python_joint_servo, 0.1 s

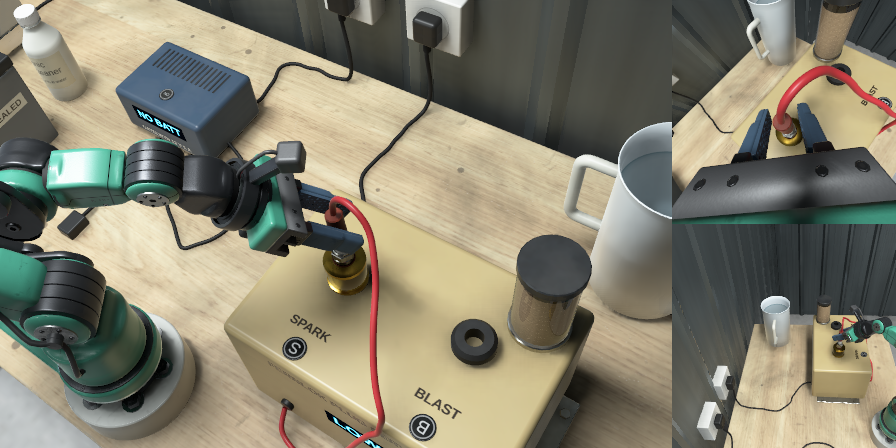R joints 55 -45 78 13 45 162, 184 -213 1163, 53 -49 -69, -67 -74 0, 29. Camera -75 -465 1679, 41 41 -82, 57 -81 -12
arm.servo_j([0.957, -0.785, 1.361, 0.218, 0.791, 2.834])
arm.gripper.move(0.029)

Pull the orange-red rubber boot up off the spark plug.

arm.servo_j([0.957, -0.790, 1.376, 0.218, 0.791, 2.834])
arm.gripper.move(0.000)
